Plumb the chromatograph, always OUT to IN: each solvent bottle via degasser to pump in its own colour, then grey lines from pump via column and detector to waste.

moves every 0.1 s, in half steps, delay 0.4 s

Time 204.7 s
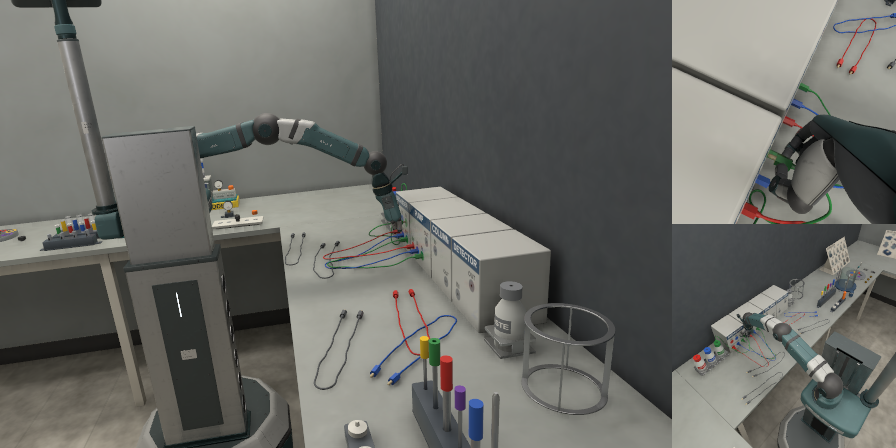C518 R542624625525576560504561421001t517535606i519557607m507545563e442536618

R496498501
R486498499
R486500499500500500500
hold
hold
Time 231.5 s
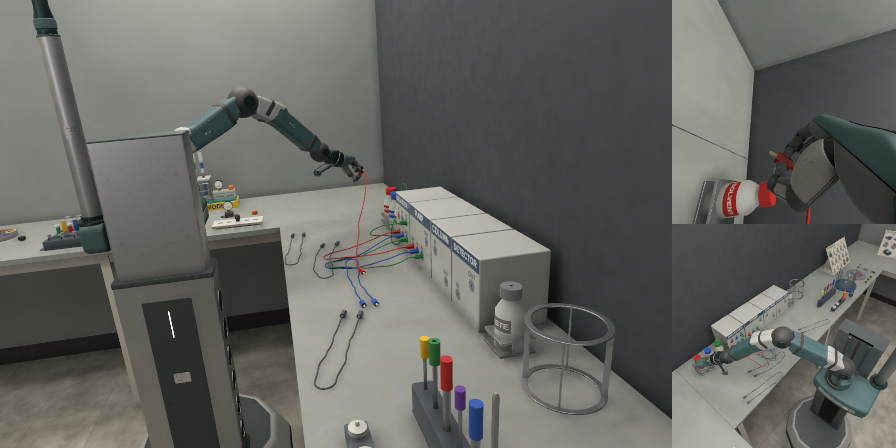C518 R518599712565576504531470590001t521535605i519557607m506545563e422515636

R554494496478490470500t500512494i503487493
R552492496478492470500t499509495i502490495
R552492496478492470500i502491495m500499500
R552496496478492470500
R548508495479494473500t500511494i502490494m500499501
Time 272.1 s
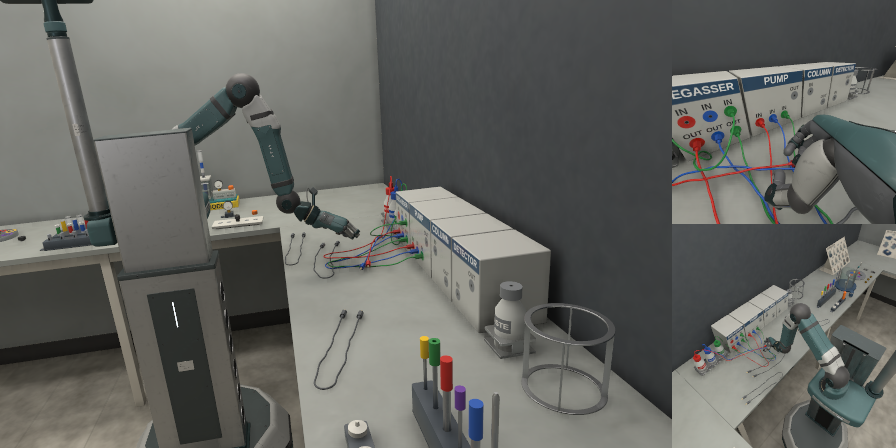C518 R500628605546576546572498431014t517527607i517568608m506543574e431507598

R503520473
hold
R499500496
hold
hold
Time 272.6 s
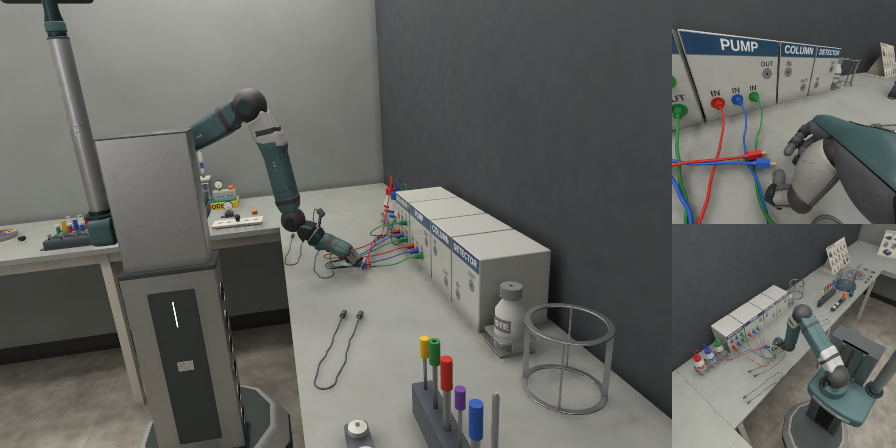C518 R501642588542582539568500427014t517527607i517568608m506543574e435516590

R502500502494494503500
R507502503489488508500
R509504506486484511500
R512504508482480514500
R512504510481476516500
R514506510481474516500
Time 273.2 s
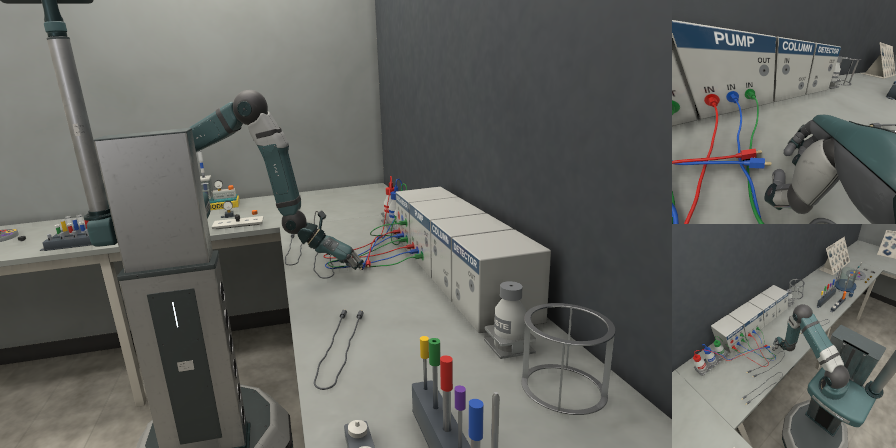C518 R501643587540584538570499428014t517527607i517568608m506543574e435516590

R514506510480474514500
R512506508482476514500
R507510507486482511500
R505514505491486508500
R503518506
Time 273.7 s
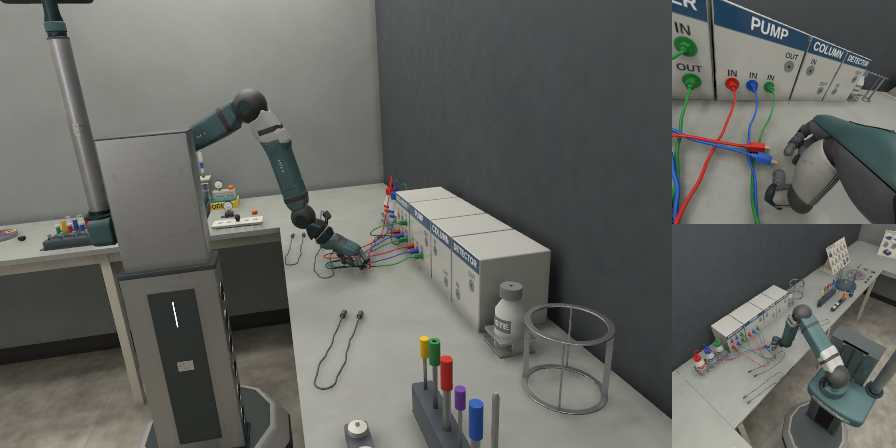C518 R504645589522593529583499444014t517527607i517568608m506543574e435515592

R505518507498496500500
R506512511
R507504515500498500500
R507500517500496500500
R507500517t500499500
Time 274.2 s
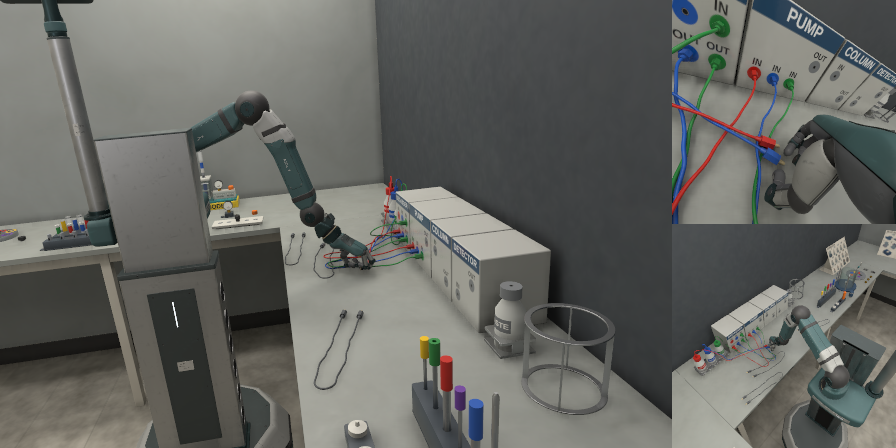C518 R505648590512597523589500455014t517527607i517568608m506543574e437518593

hold
hold
hold
R502500502
R505500503t500505500i500495500
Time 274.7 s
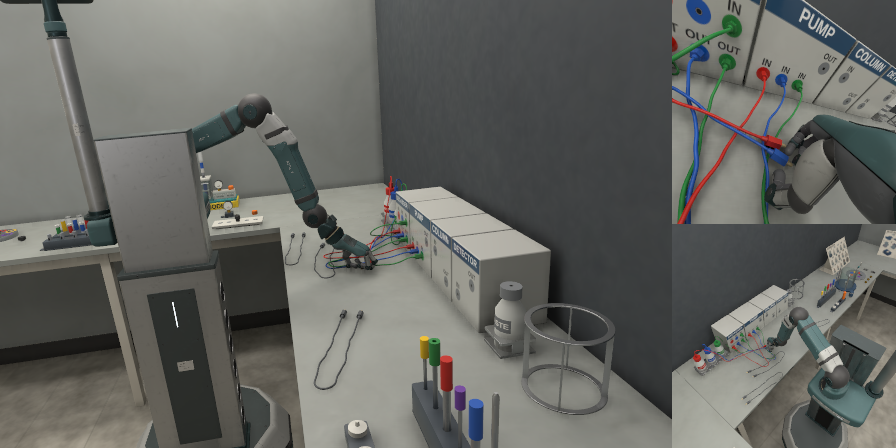C518 R507649594511597523590500457014t517526606i517568608m506543574e438519595

R505500503
R502500502500500500500i500495500
Ri501495500
Ri501495500
Rt500502500i501494500
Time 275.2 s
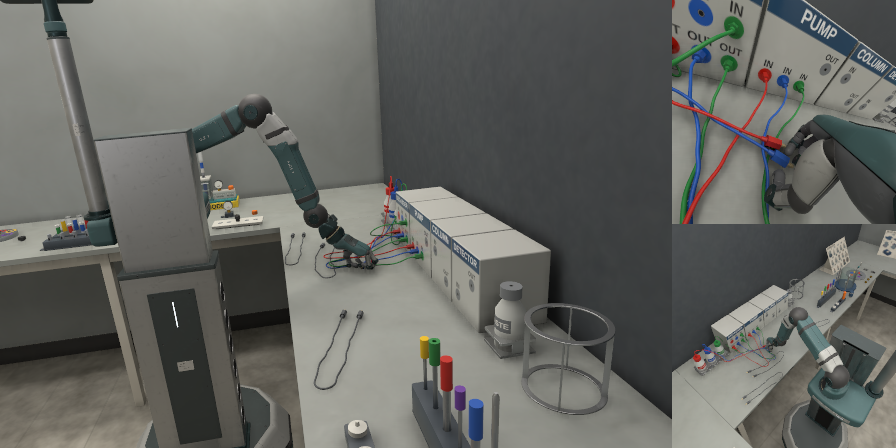C518 R508649595511597523591500457011t517528606i517565608m506543574e438519595

Ri500499499
Rt500502499i500497498m500500499
Rt501506497i501493496m500500497
Rt501509495i502491495
Rm500500497
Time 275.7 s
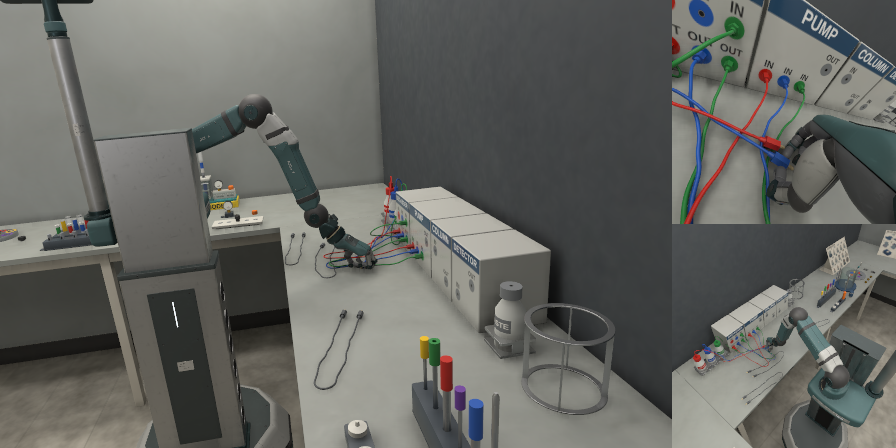C518 R508649595511597524591500457005t517531607i518559609m506543574e438519595

Rt501510495i501491496m500500497
Rt501509496i501491497m500500497
Rm500500497
Rm500500497
R500500498
